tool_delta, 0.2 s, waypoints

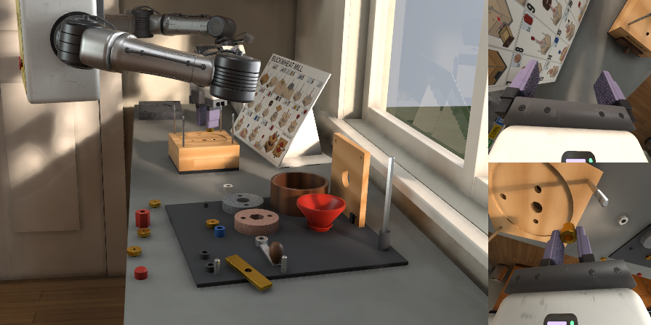R -90 423 1720, 0 100 -1, 73 0 -69, 24. L -19 362 2071, 28 88 -39, -81 0 -58, 94. Base. Camera 563, 1 30 95, 100 -2 0

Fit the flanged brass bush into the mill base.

R518461506500501501476 L500500500 B500500500
